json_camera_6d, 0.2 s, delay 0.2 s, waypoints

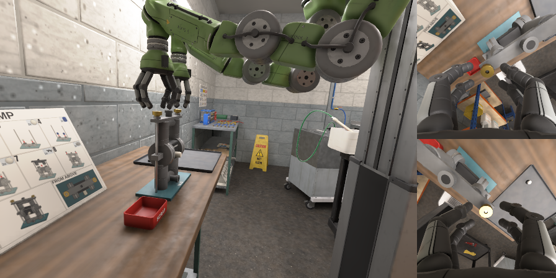R -122 -137 815, -6 98 18, -55 -18 82, 47, tips 18 -32 147, 18 32 147, -18 32 147, -18 -32 147. L -155 -105 631, -6 98 18, 73 -8 68, 47, tips 18 32 147, 18 -32 147, -18 -32 147, -18 32 147. Base. Camera 318, 6 -98 -18
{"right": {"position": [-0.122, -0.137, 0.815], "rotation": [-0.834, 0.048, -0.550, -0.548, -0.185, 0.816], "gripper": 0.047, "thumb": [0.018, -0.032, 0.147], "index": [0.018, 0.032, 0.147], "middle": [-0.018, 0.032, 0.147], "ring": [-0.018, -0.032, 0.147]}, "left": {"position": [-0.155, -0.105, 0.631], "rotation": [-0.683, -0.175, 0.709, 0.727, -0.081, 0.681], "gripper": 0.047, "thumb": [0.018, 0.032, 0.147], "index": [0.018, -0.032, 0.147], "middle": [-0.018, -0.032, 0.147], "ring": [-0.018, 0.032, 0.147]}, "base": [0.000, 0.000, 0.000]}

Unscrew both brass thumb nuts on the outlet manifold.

{"right": {"position": [-0.120, -0.116, 0.820], "rotation": [-0.829, 0.054, -0.557, -0.556, -0.187, 0.810], "gripper": 0.003, "thumb": [0.018, -0.007, 0.141], "index": [0.018, 0.001, 0.139], "middle": [-0.018, 0.001, 0.139], "ring": [-0.018, -0.001, 0.139]}, "left": {"position": [-0.154, -0.083, 0.635], "rotation": [-0.688, -0.177, 0.704, 0.723, -0.082, 0.686], "gripper": 0.004, "thumb": [0.018, 0.007, 0.141], "index": [0.018, -0.001, 0.139], "middle": [-0.018, -0.001, 0.139], "ring": [-0.018, 0.001, 0.139]}, "base": [0.000, 0.000, 0.000]}
